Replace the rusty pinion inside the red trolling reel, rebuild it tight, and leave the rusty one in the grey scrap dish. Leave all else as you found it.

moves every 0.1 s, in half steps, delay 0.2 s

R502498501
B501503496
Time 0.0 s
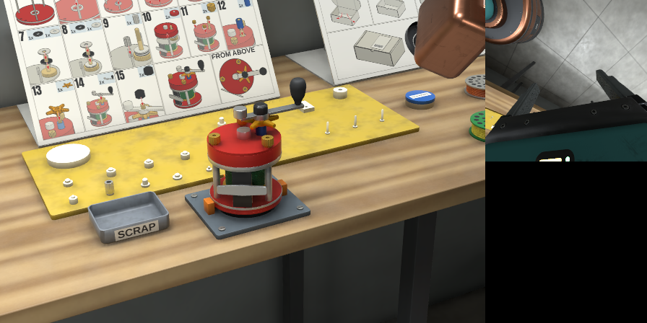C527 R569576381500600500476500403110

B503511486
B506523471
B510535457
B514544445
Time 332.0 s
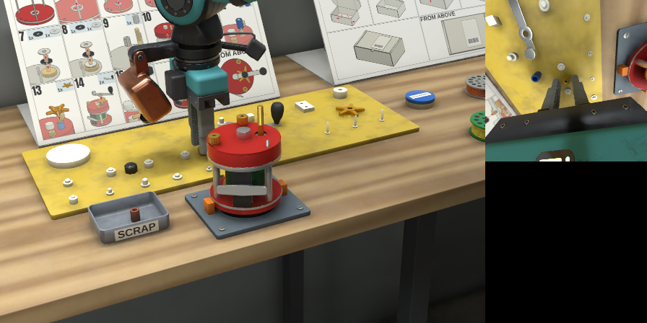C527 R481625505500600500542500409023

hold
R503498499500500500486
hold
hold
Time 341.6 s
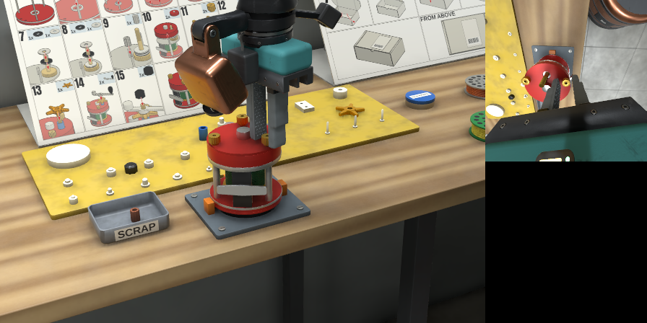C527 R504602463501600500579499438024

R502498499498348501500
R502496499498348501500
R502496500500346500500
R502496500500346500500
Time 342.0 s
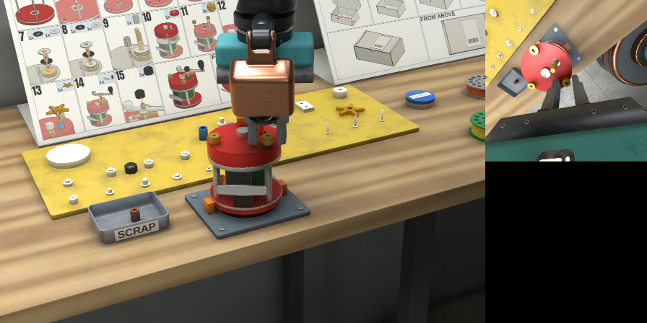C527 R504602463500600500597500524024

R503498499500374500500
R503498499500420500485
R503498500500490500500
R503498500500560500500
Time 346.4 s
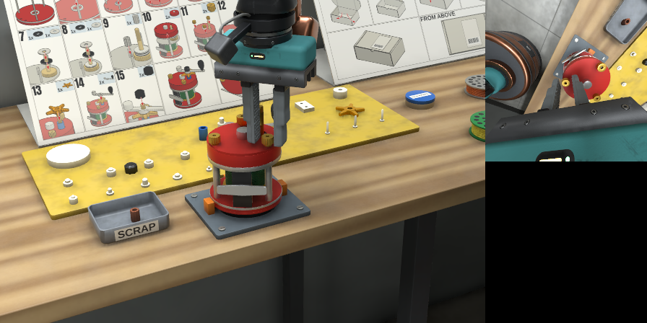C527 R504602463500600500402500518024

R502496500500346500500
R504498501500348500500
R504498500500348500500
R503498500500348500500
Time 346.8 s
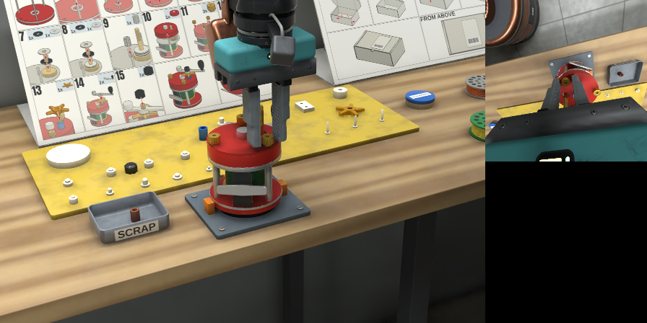C527 R504602463500600500426500433024

R503496500499346501500
R503496501498346501500
R503498501498346501500
R502498500500346500500
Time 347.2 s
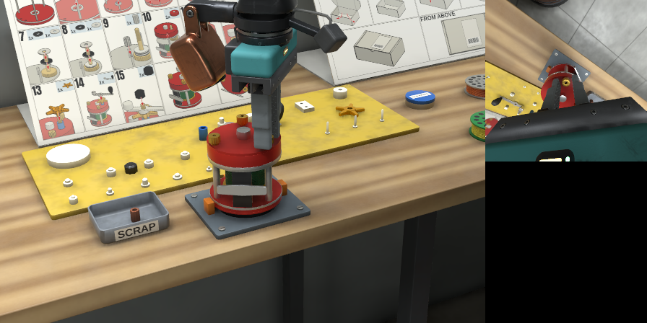C527 R504602463500600500499500400024

R502498500500348500500
R502498499500348500500
R503496499500348500500
R503496500500346500500
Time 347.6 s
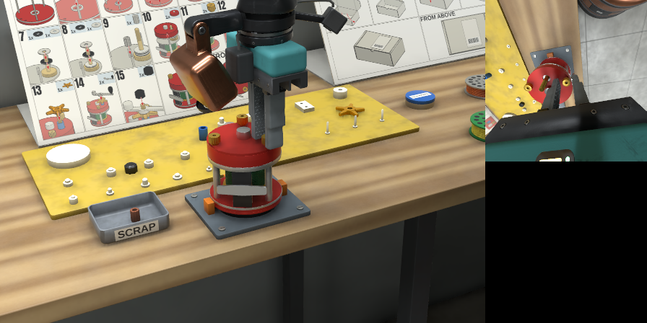C527 R504602463500600500572500430024

R503496500500346500500
R503498501500346500500
R502498499500346500500
R502498500500346500500
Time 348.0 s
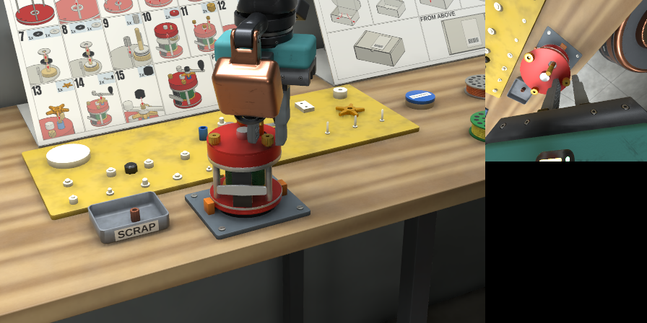C527 R504602463500600500600500505024

R502498500500348500500
R502498501500376500500
R503498499500420500486
R503498500500490500500
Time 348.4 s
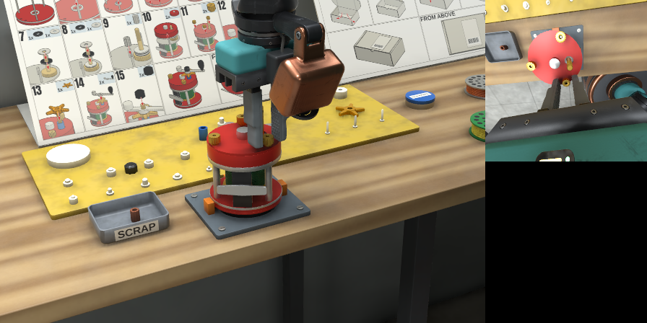C527 R504602463500600500569500572024

R503496500500558500500
R503496500500612500500
R503496500500640500500
R503496500500652500496
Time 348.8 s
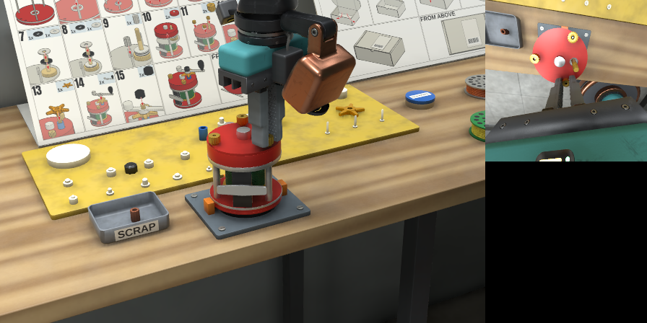C527 R504602463500600500586500551014

R503496499500654500504
R502496499500654500500
R502496498500654500500
R502496500500656500500
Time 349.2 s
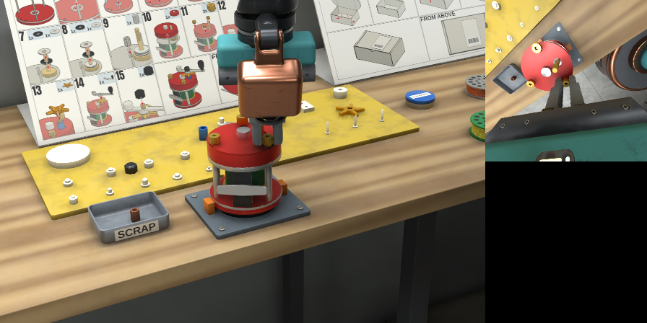C527 R504602463500600500598500482014

R502496499500656500500
R502496499500656500500
R501496499501656501500
R500496500502656501500
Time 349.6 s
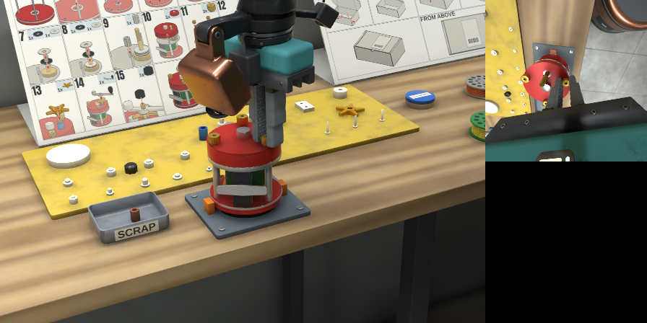C527 R504602463501600500554499416014

R500496500502656501500
R500496500502656502500
R500496500502656502500
R500496500501656502500
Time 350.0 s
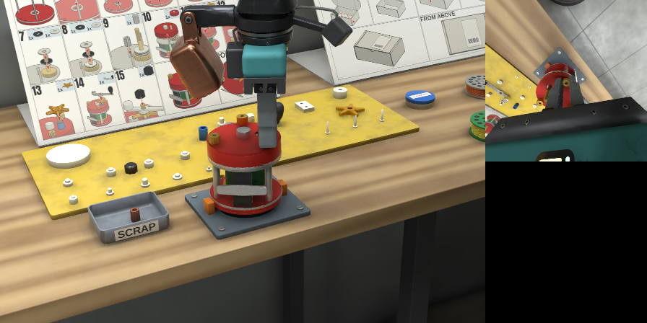C527 R504602462501600500464500407014

R500496500501656502500
R501496502501656502500
R502496501502656501500
R502496501502654501500
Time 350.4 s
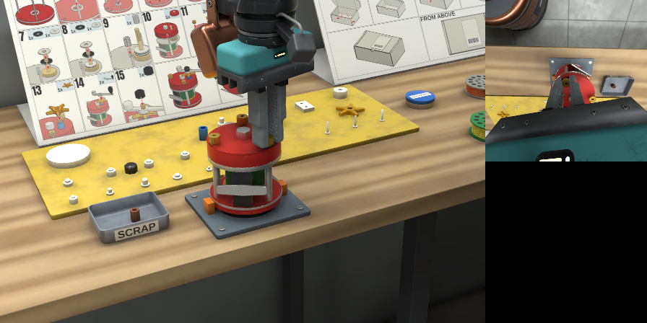C527 R504602462500600499407500463014

R501496502502654501500
R502496502500656500500
R502496502500656500500
R503496501500656500500
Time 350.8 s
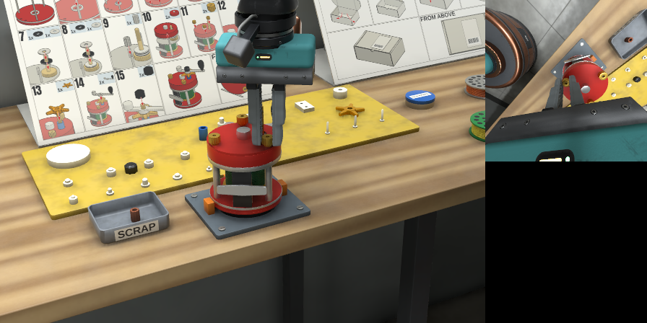C527 R504602462500600500406500534014

R503496501500654500500
R503496500500626500500
R502496501500582500510
R504496502500512500500
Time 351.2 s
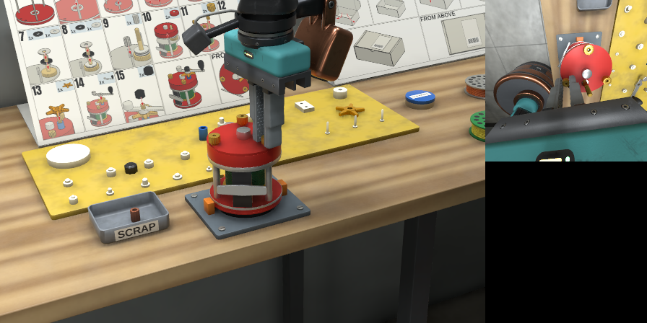C527 R504602462500600500459500591014

R502498501500444500500
R502498501500390500500
R503498499500362500500
R503498499500352500500
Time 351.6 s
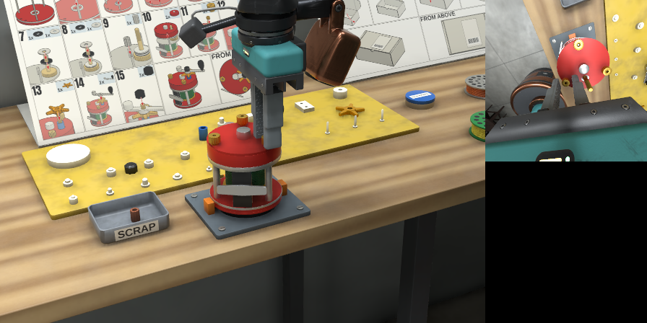C527 R504602463500600500451500587024

R503498500500348500500
R503498500500348500500
R503498501500346500500
R504496499500346500500
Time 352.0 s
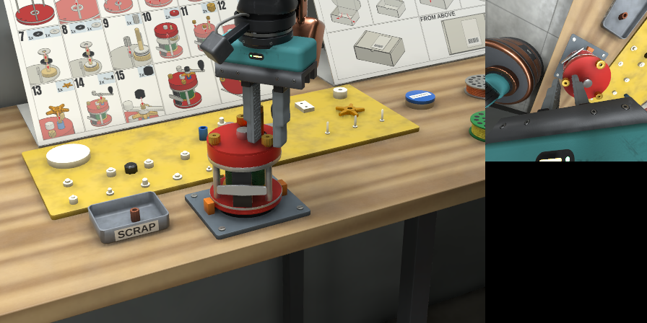C527 R504602463500600500403500525024

R504496500500346500500
R502496498500348502500
R502498501499348502500
R503498499499348502500
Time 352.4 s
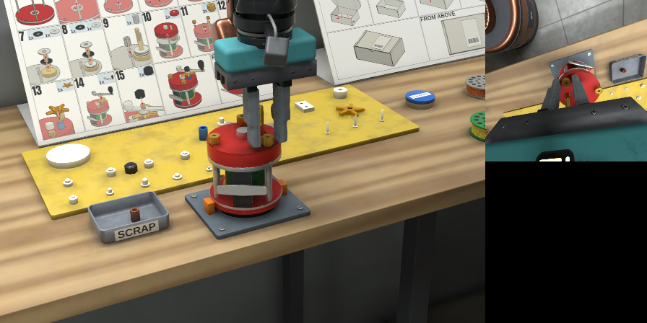C527 R504602463501600500415500447024

R503498500500346500500
R503498501500346500500
R503496501500346500500
R502496500500348500500
